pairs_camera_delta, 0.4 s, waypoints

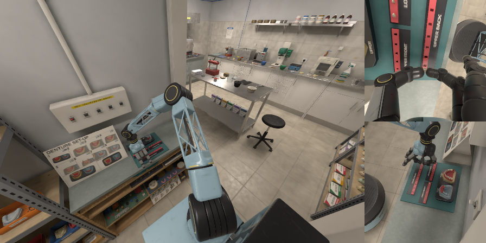R -342 291 1013, 11 81 57, 66 37 -65, 3, tips 0 -15 158, 30 98 176, 0 12 160, -30 98 175. Camera 914, 0 -77 -64

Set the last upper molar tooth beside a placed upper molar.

position x=-27 y=-42 z=+14 rotation rx=-0.1 ry=-18.4 rz=-16.3 grip=-3 thumb thumb_x=+0 thumb_y=+4 thumb_z=-2 index index_x=+0 index_y=+0 index_z=+0 middle middle_x=+0 middle_y=-6 middle_z=-3 ring ring_x=+0 ring_y=-4 ring_z=+1
